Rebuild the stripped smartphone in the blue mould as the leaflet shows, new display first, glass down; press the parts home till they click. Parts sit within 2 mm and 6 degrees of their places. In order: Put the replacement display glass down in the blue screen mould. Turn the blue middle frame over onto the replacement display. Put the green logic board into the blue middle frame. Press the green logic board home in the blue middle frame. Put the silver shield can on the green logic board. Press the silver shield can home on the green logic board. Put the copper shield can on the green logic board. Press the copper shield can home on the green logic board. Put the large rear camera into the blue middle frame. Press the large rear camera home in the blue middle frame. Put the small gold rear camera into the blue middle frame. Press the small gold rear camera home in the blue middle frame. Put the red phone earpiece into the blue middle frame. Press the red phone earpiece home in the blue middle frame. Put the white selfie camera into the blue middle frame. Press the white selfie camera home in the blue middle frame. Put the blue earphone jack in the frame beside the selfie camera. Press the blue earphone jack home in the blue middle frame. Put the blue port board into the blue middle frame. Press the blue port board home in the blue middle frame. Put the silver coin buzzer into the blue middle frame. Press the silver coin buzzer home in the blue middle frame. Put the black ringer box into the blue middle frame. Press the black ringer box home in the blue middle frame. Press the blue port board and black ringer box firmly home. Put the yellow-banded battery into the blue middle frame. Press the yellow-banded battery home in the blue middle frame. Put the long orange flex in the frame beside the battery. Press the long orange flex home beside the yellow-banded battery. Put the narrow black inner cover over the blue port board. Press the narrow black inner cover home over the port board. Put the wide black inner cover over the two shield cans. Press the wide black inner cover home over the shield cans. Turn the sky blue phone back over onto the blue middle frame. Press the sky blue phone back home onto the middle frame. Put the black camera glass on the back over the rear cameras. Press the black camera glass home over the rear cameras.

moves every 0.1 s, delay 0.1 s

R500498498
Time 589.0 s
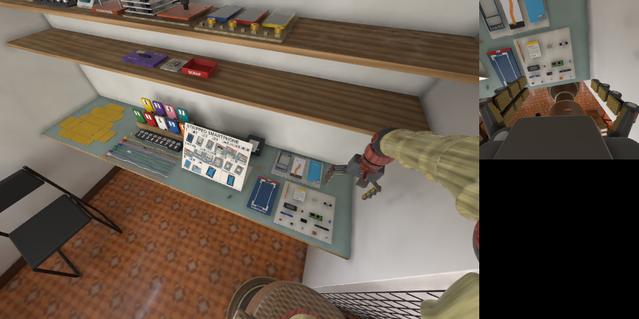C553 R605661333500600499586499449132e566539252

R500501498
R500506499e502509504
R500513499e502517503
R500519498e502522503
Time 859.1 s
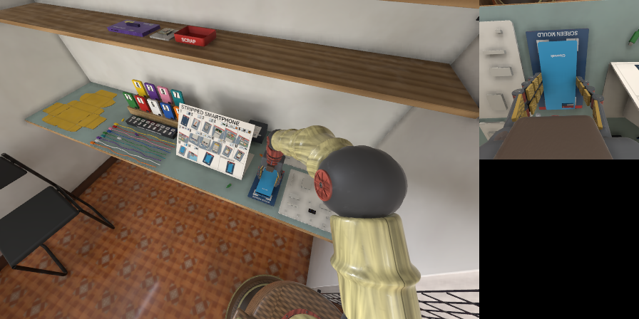C553 R536692364500600500407500537075e544558281

hold
hold
hold
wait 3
R500501499
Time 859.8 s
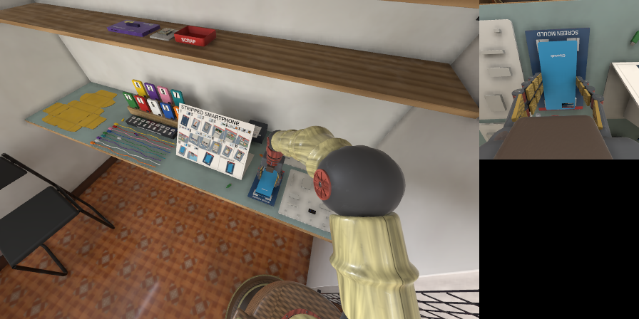C553 R536693364500600500407500537075e544558281

R500504499
R500504499
R500502499
R500501499
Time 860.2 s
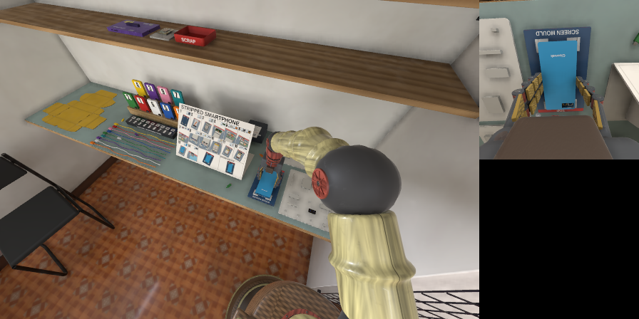C553 R536695364500600500407500537075e544559282

hold
R500499499
R501499499
hold
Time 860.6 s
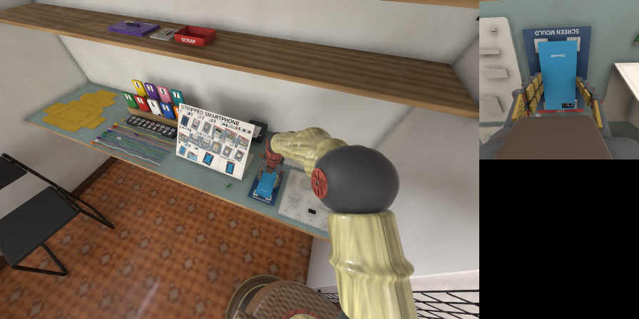C553 R536695364500600500407500537075e544560282

hold
R500498498
hold
hold
R500498499
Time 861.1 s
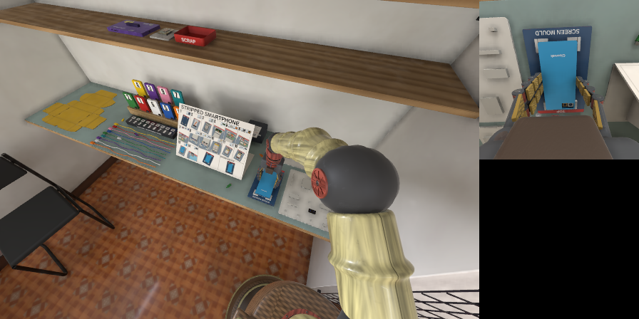C553 R536696364500600500407500537075e544560282

R500498500500500500510
R500498499500500500507
hold
hold
hold
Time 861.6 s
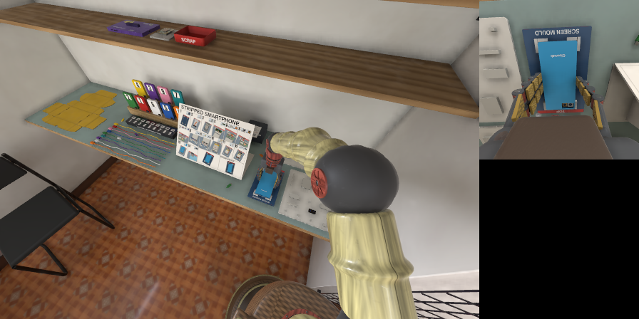C553 R536696364500600500407500537077e544560282

hold
hold
R500496499
R500494499
R500492499
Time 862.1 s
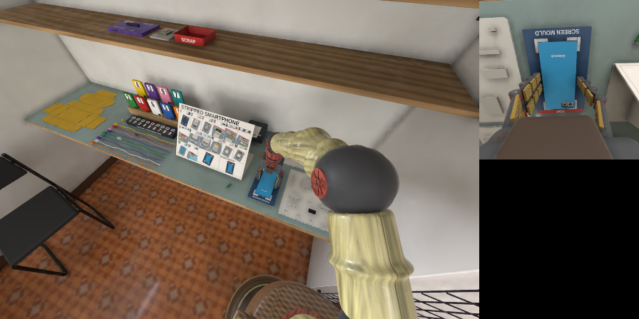C553 R536695364500600500407500537082e544560282

R501492499
hold
hold
hold
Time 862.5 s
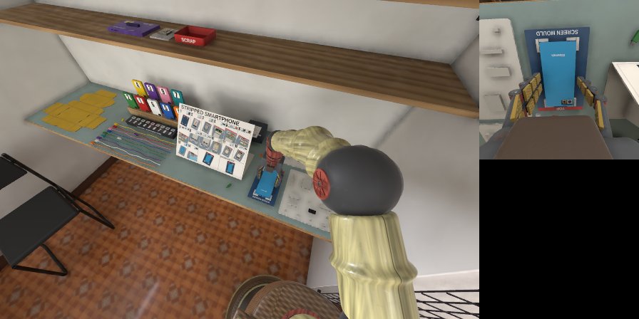C553 R536693364500600500407500537082e544559281

hold
R500498498500500500460
R500498498500500500460
R500498499501500500460
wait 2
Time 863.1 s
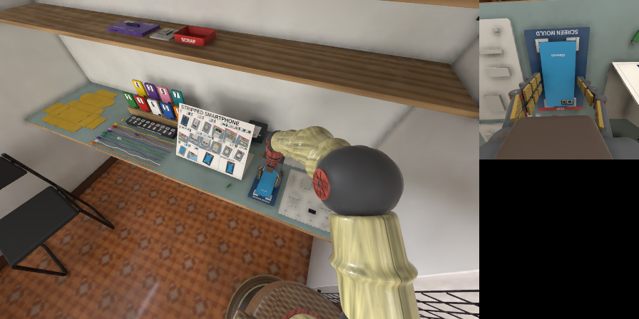C553 R536693364500600500407500537082e544559281

R500498499500500500460
R500498499500500500460
R500498498500500500460
R501498498500500500460
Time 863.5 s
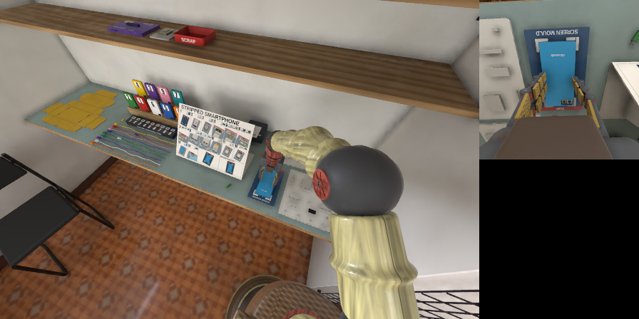C553 R536693364500600500407500537053e544559281

R501498499500500500460
R500498499500500500460
hold
hold
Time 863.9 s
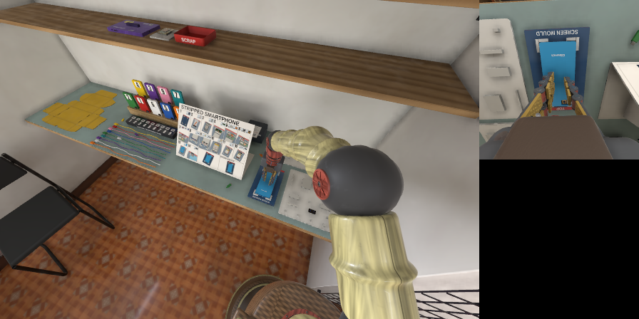C553 R536693364500600500407500537017e544559281

hold
hold
hold
hold
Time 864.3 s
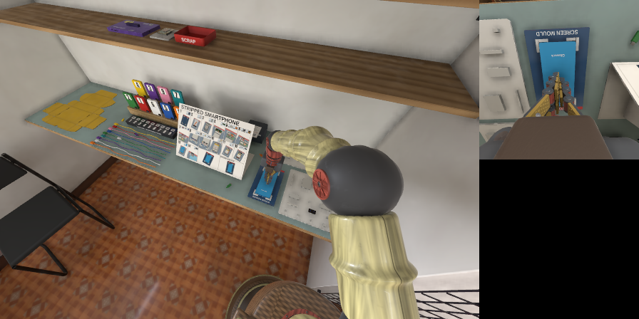C553 R536693364500600500407500537000e544559281

hold
R501499498
R501502498
R500506498
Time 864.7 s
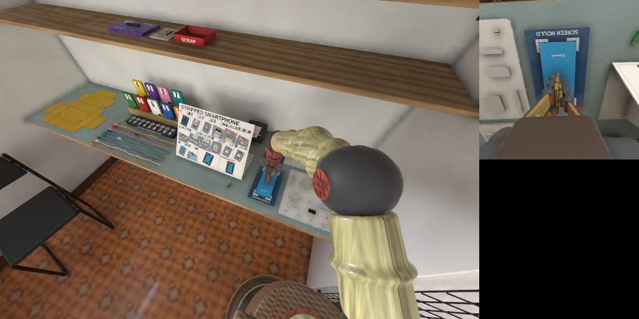C553 R536693364500600500407500537000e544559281

R500508499
R500508499
R500509499
R500514498
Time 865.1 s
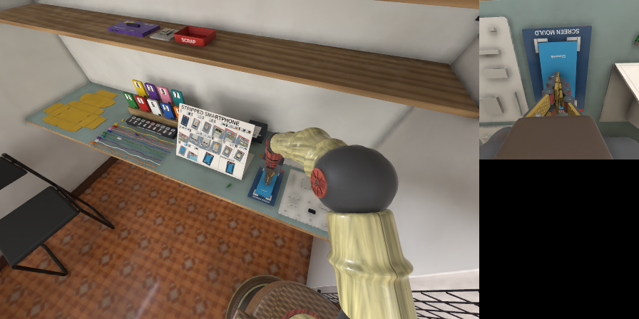C553 R536696365500600500407500537000e544560283

R500518498
R500521498
hold
R500521498
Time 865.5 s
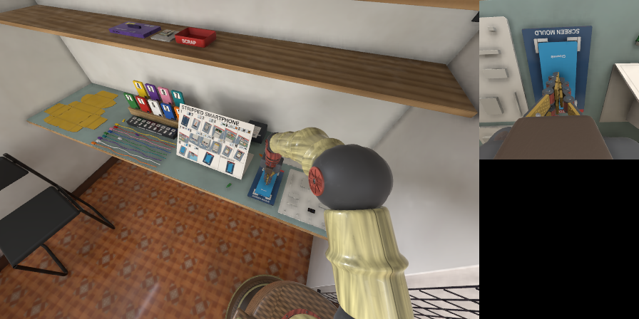C552 R536696367500600500407500537000e543561287

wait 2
R500507498
R500495498
R501488498
R502482496501501500540
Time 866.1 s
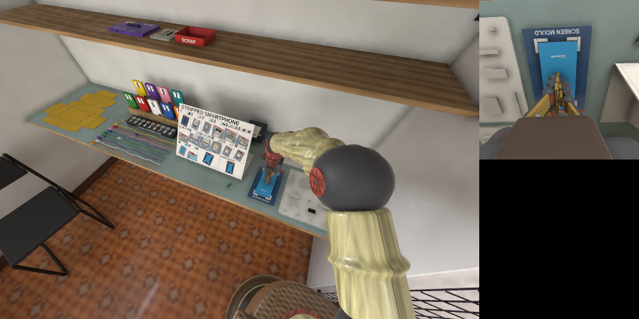C553 R536696365500600499407501537000e544560284

R507481491501507500540
R512485487500514500540
R516491486500520501540
R517495486500523500540
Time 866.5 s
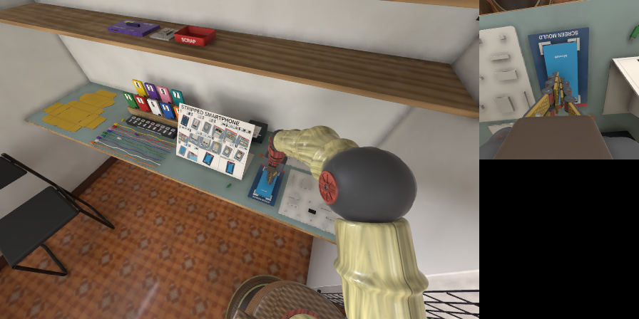C553 R539690362500600500412500547003e545556278

R517496486499526500500
R517497486499529500500
R518498485500532500500
R517498485500534500500
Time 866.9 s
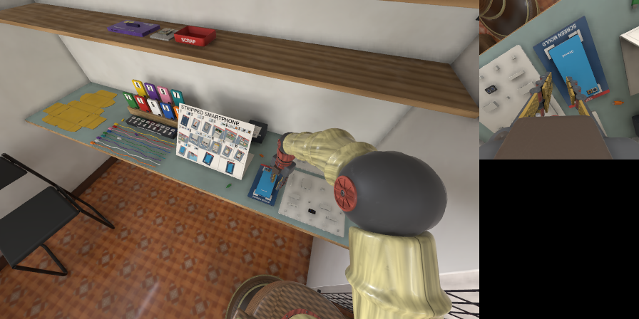C553 R546688356500600500437500577037e549553274

R517498485500536500500
R517498485500538500500
R517499485499539500500
R517498486499540500500
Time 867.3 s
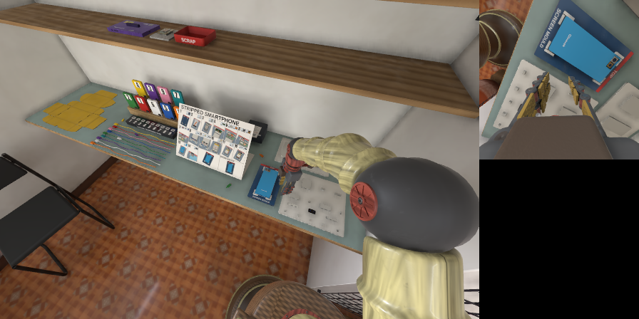C553 R554688350500600500486500599043e551551269

R517499485499541500500
R518498485500541500500
R518498485500540500500
R517498486500540500500
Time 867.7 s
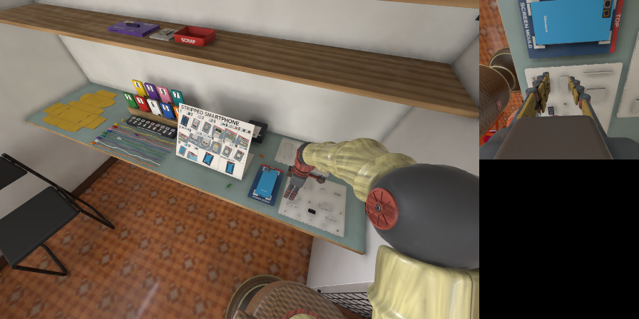C553 R561688344500600500546500589043e554549266

R517499486499539500500
R517499485499538500500
R517499485500537500500
R517498485500536500500
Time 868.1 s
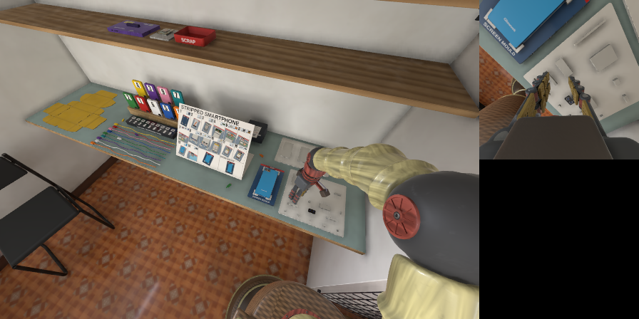C553 R568688339500600500588501547043e557548262

R517498485500533500500
R517498485499530500500
R518498486499527500500
R517499486500525500500
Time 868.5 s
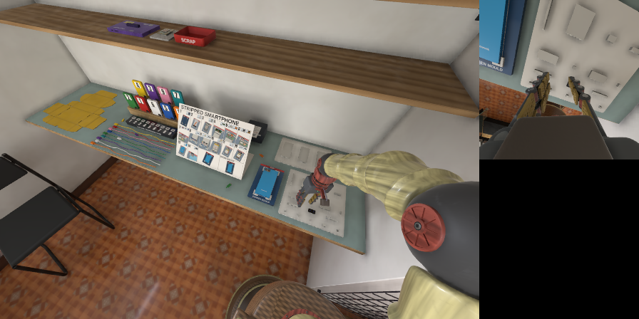C553 R576688332499600500600501498043e559547258

R517499485500521499500
R515499486500517499500
R510501492500510500500
R504504496
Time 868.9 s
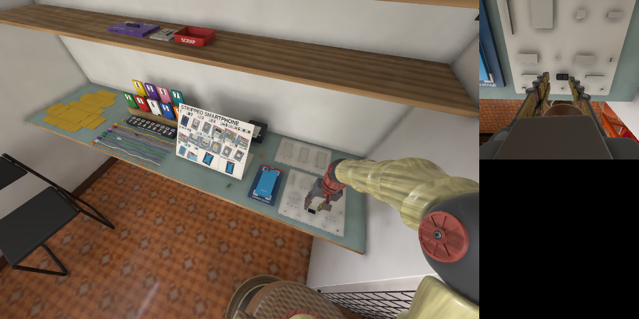C553 R583688327500600500594500466043e561546255

R501504498
R500502499
hold
hold
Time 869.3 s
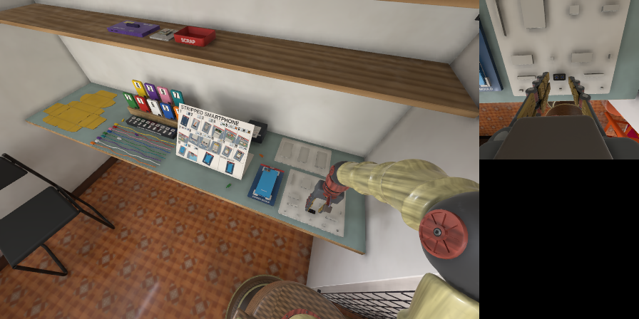C553 R584690326500600500593500463043e562546256

hold
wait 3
R500505498
R500510497
R501511497
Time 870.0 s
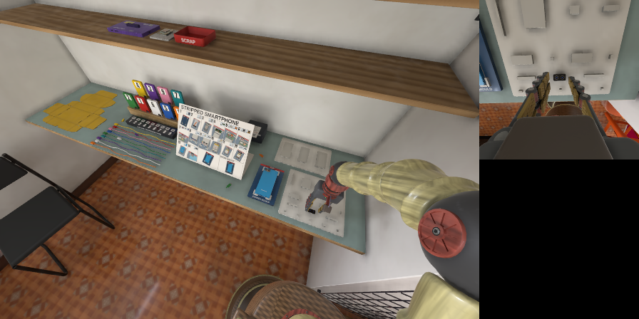C553 R584691326500600500593500463043e562547257

R501508498
R500506498
R500503499
R500501499
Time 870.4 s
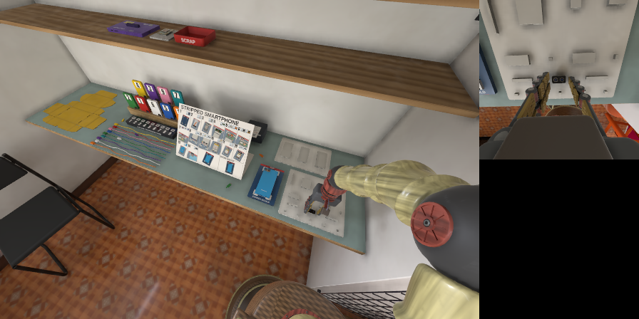C553 R584696326500600500593500463043e563548259

R500500499
hold
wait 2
R501498498500500500486
hold
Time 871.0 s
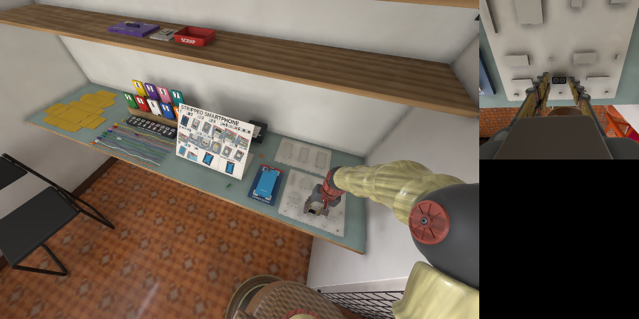C553 R584697326500600500593500463043e563549260

hold
R500499499
hold
hold
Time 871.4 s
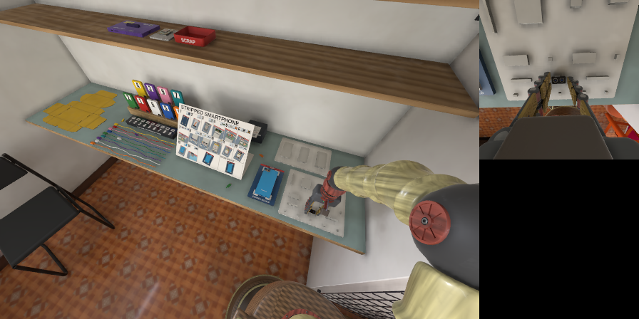C553 R584697326500600500593500463034e563549260

hold
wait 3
R500495499
R500491499
R497485502
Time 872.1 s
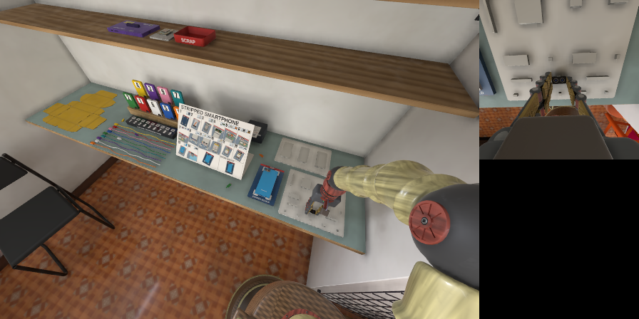C553 R584696326500600500593500463032e563549259

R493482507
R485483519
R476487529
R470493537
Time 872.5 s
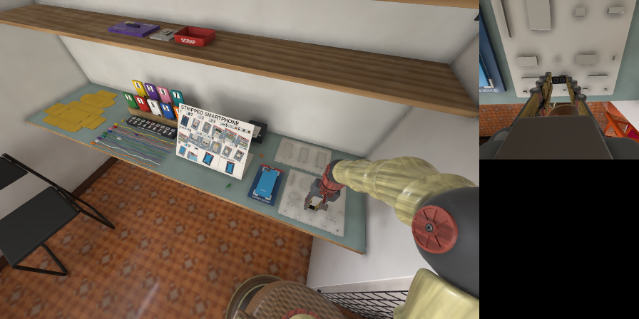C553 R580690330500600500593500463032e561547259

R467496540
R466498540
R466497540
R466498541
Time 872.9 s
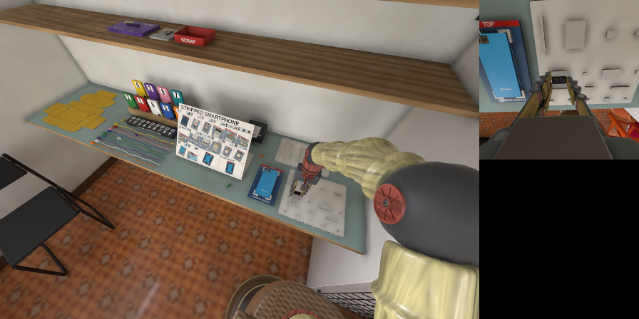C553 R566688347501600499593499463033e556550269

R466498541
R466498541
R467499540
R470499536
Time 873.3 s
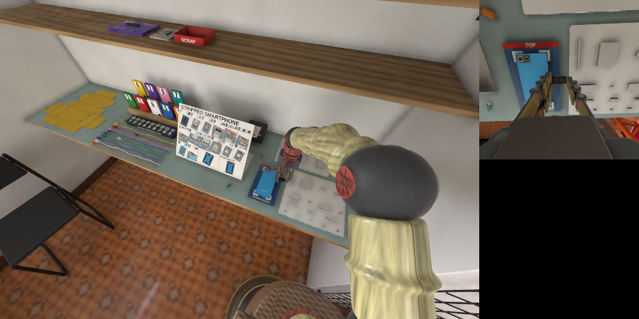C553 R551688365501600499593499463032e550557281

R474499531
R481499523
R487501515
R493503508
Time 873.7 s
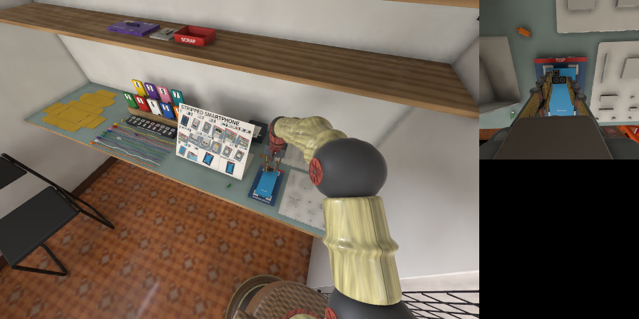C553 R540689379501600499593499463032e546564290

R498505502
R500503499
R501501498
hold
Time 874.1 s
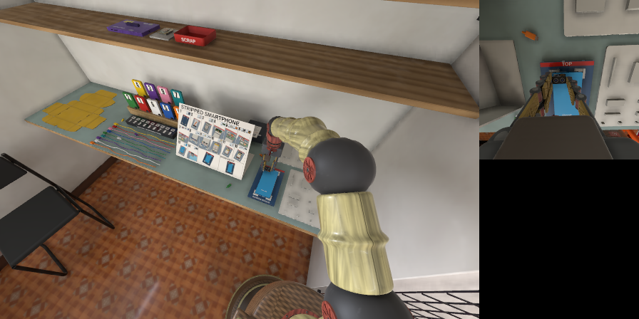C553 R538691382500600500593500463032e545566292

hold
hold
R500498499
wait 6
R501501498500501500500
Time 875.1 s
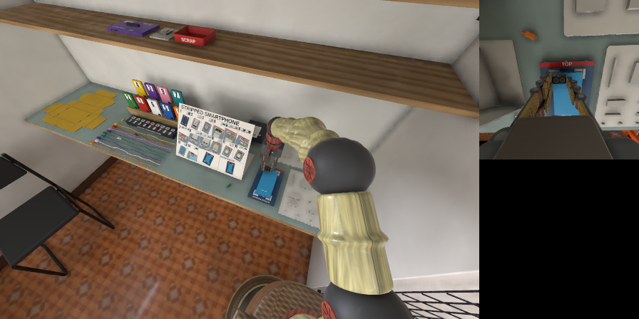C553 R538691382500600500593500463032e545566292

R501504498
R501504498
R501502499
R501501499
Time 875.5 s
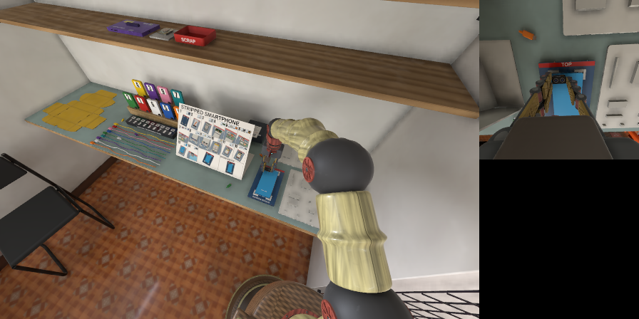C553 R538693381500600500593500463032e545567293

R500501499
hold
hold
R500498498
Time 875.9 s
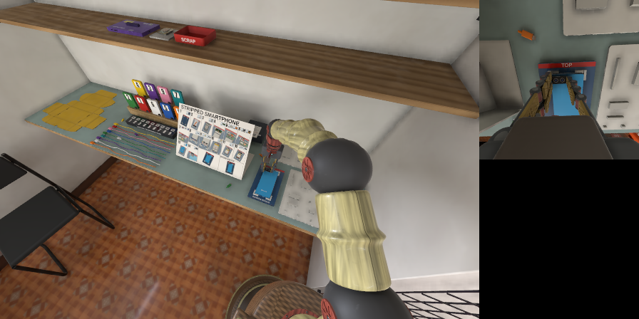C553 R538694381500600500593500463032e545567293

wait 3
R501498499
R501498499500501500510
R501498499500501500506
hold
hold
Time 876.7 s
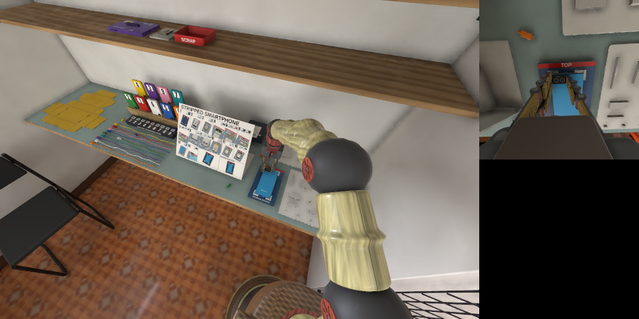C553 R538694381500600499592500462033e545567293

hold
hold
hold
R500496499
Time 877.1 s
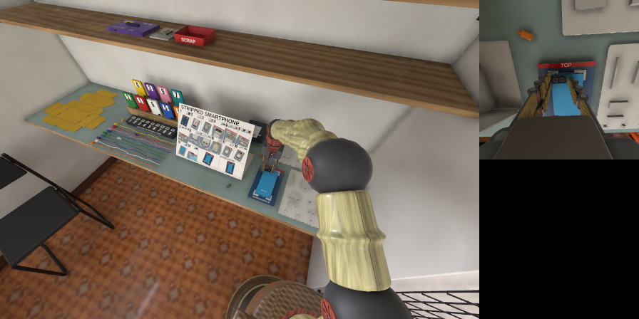C553 R539694381500600499592500462038e545567293

R500494499
R500492499
R500492498
Re501505500
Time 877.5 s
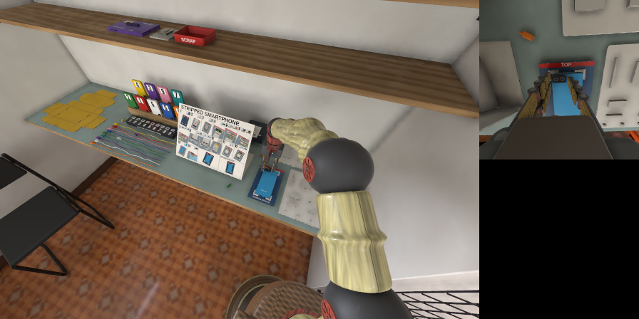C553 R538693382500600500592500462038e545567293

hold
R501498499
hold
hold
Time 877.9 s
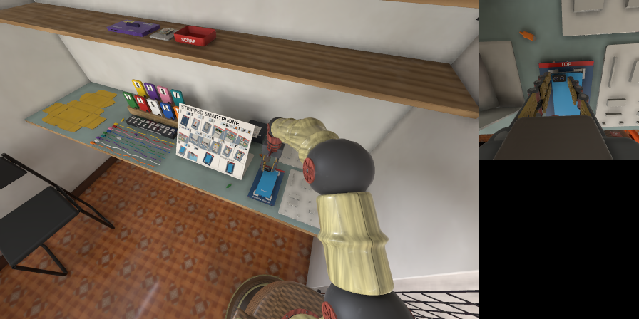C553 R539692382500600500592500462038e545567292

hold
R500498499501500500462
hold
hold
hold
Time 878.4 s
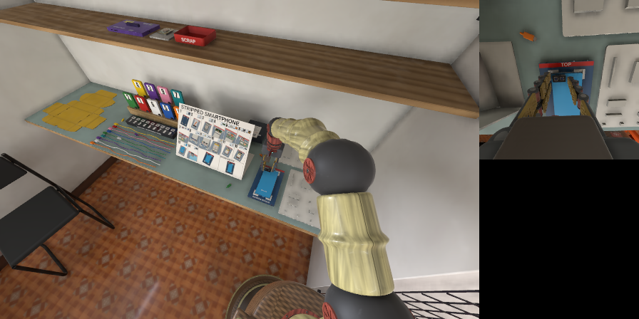C553 R538692382500600500592500462038e545566292

hold
hold
hold
hold
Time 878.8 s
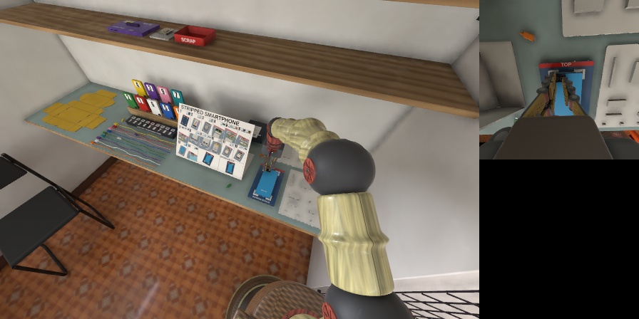C553 R538692382500600500592500462009e545566292

hold
hold
hold
R500498498500499500500
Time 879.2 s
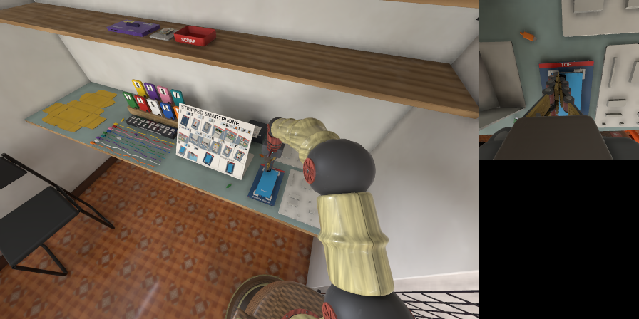C553 R538692382500600500592500462000e545566292

R500501498
R500505498
R501509499
R501508499
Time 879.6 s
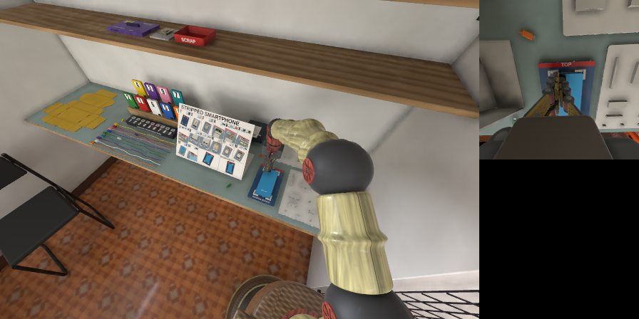C553 R538694381500600500593500463000e545567293

R500508499
R500511498
R500515498
R500519498
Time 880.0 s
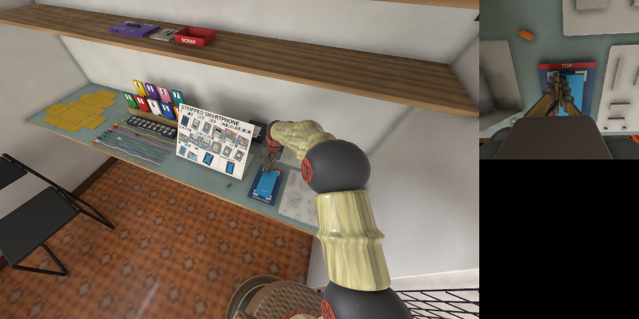C553 R538696383500600501593500463000e544569295

R500521498
hold
hold
R500507498
